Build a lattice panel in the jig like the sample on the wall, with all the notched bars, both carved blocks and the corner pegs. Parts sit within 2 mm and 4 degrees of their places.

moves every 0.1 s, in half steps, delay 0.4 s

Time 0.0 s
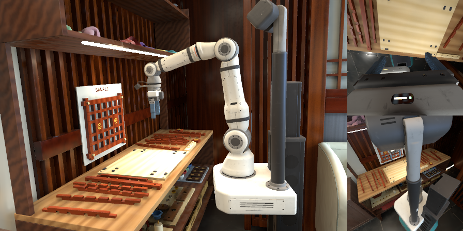C508 R472548566500600500510500599111e557473532

hold
B500500502
B500500507
B499500515
B499500525
B499500535
R499500498 B498500545
B498500554
B498501563
R499500498 B498501571
R499500498 B497501579
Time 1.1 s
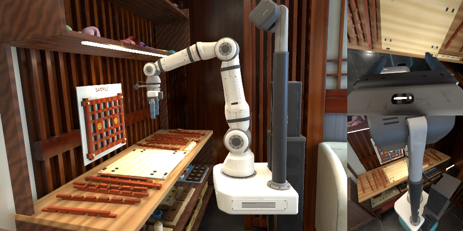C508 R470548560500600500505500600111e557473531

B497502587
B497502594
R502500499 B497502601
B497503607
R501500497500498500500 B497503614
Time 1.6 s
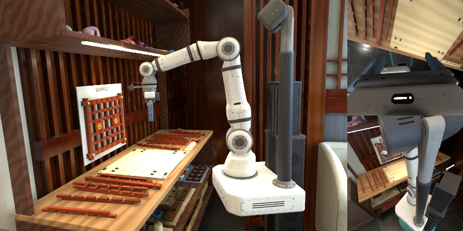C508 R467548541500600500488500599111e558473527

R500500500 B497505617
B497505621
B496505622
B497507624
B498509625
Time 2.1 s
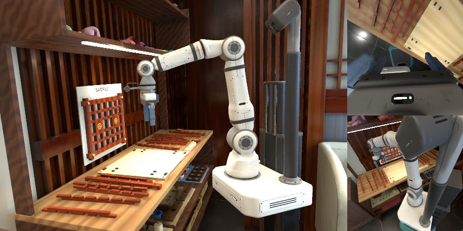C508 R470548512500600500462500593111e561473521

B496506624
B497508623
B499512615
B495507605
B495508604
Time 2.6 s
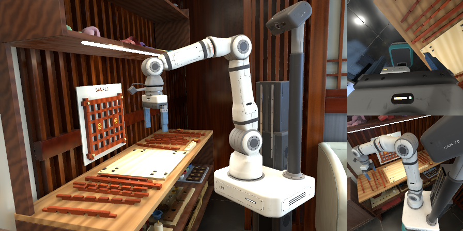C508 R482548477500600500434500576111e565473517

B497513596
B494509592
B494511590
B496515581
B494512574
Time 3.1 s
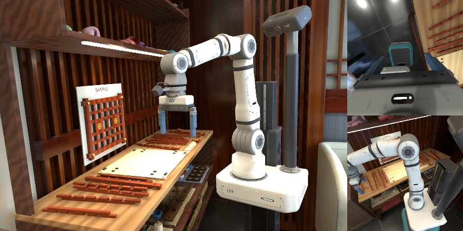C508 R505548447500600500414500551111e571473511

B494512572
B495515565
R503504493 B494514559
B496514555
R500500500500502500500 B498516546
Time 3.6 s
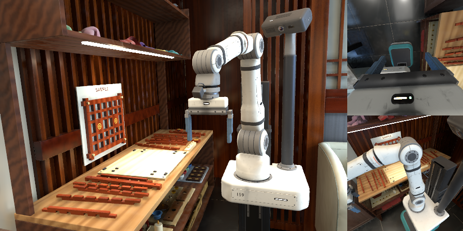C508 R525548433500600500404500529111e576473509

B498515537
R495498503 B499515528
B500516519
hold
R497500502
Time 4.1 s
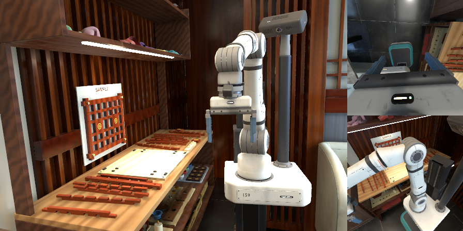C508 R540548426500600500401500517111e578473509

hold
hold
hold
hold
B500500500
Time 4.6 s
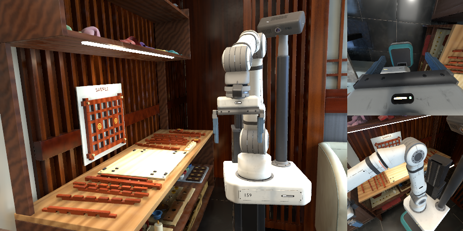C508 R542548425500600500401500514111e579473509

B497500499
B492500498
B486500497
B478500496
B471500495
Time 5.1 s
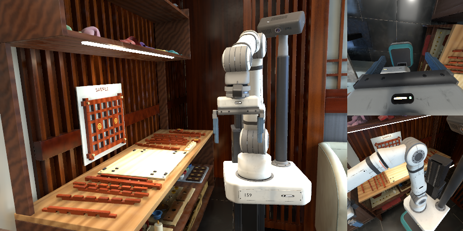C508 R542548426500600500401500514111e579473510

B464500495
B458499494
B453499493
B449499492
B445499490
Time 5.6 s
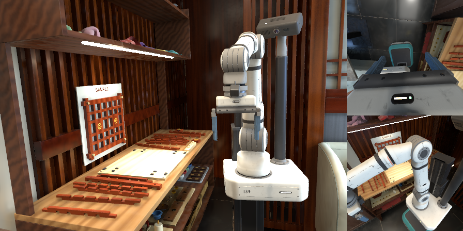C508 R543548437500600500401500515111e581473523

B442499488
B440499487
B440499486
B440499486
B441500486
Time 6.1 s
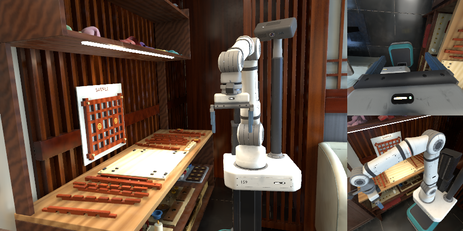C508 R546548464500600500401500517111e585473550

B443500486
B445500486
B448500487
B453500487
B458500488
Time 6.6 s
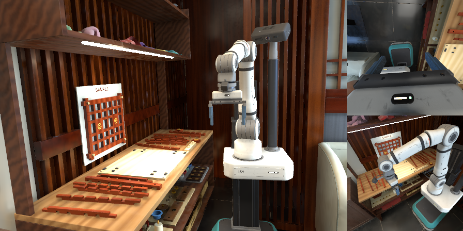C508 R549548496500600500402500519111e590473581

B464501489
B470501490
B476501492
B483501494
B491501496
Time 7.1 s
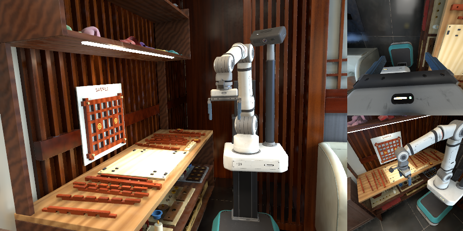C508 R551548522500600500402500522111e595473604

hold
hold
hold
hold
hold
